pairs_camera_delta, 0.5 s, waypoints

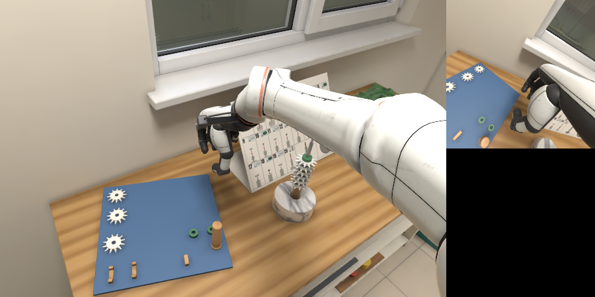R -33 31 743, -15 79 59, -41 -59 69, 32, tips 22 29 159, 22 104 161, 9 62 105, -14 57 94, -30 55 85. Base. Camera 725, 4 -76 -65

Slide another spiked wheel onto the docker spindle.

position x=-166 y=+93 z=+41 rotation rx=+1.6 ry=-13.3 rz=-11.2 grip=-1 thumb thumb_x=+0 thumb_y=+0 thumb_z=+0 index index_x=+0 index_y=+0 index_z=+0 middle middle_x=+0 middle_y=+0 middle_z=+0 ring ring_x=+0 ring_y=+0 ring_z=+0 little little_x=+0 little_y=+0 little_z=+0 | base forward=+0 left=+0 turn_left=+0.0
